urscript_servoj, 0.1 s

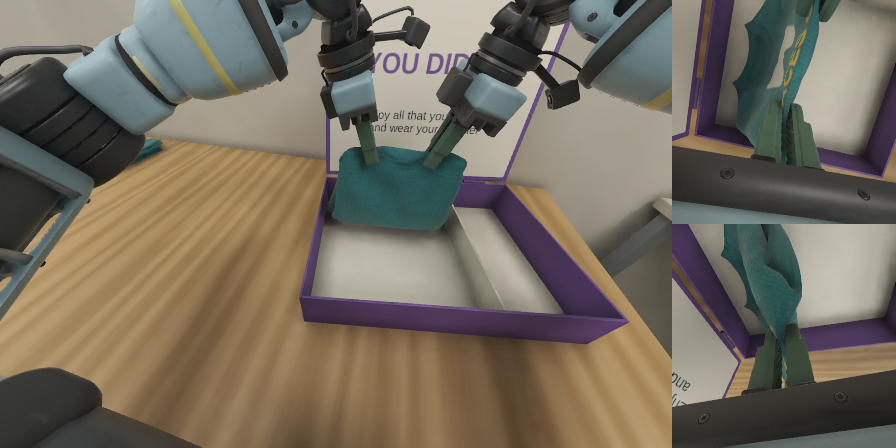R joints 143 17 -81 67 -70 93 134, 606 -40 198, 4 32 -95, -98 -17 -10, 6. L joints 141 22 -76 79 -79 93 -19, 593 56 200, 15 -29 -95, -98 -19 -9, 7. Torso joints 253. Base. Head 15 42. Camera 241 21 360, 72 19 -67, 26 -97 0
servoj([2.5016, 0.2912, -1.4115, 1.1632, -1.2295, 1.6159, 2.3352]) # right
rq_move(240) # right
servoj([2.4658, 0.3809, -1.3291, 1.3716, -1.3714, 1.6160, -0.3361]) # left
rq_move(240) # left
set_torso([0.253])
set_base([0.000, 0.000, 0.0000])
set_head([0.2603, 0.7320])

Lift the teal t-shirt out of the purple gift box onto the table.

servoj([2.5375, 0.2174, -1.4088, 1.0038, -1.2240, 1.6720, 2.2665]) # right
rq_move(243) # right
servoj([2.4969, 0.3379, -1.3182, 1.2492, -1.3554, 1.6591, -0.3992]) # left
rq_move(242) # left
